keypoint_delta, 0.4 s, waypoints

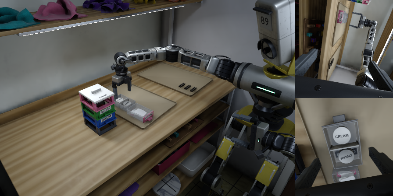R -137 646 1088, 1 100 -1, 61 0 80, 104. L 374 592 711, -69 17 71, -12 -99 12, 110. Base. Camera 738, 0 53 85, 100 -1 0

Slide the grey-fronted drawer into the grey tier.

R501564502494500505501500499 L500500500 B500500500
